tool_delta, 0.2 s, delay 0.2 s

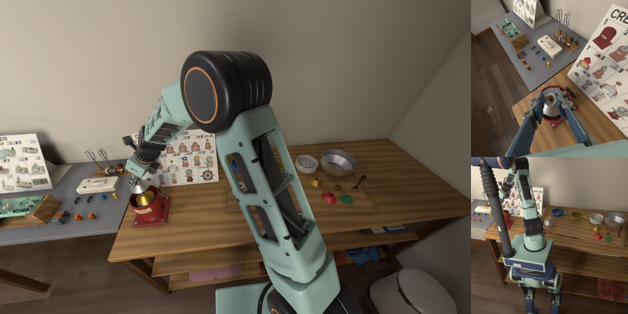R -394 517 443, -56 81 16, 28 0 96, 27. Base. Camera 761, 0 67 74, 100 0 0

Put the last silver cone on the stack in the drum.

R496499509500500500494 B500500500
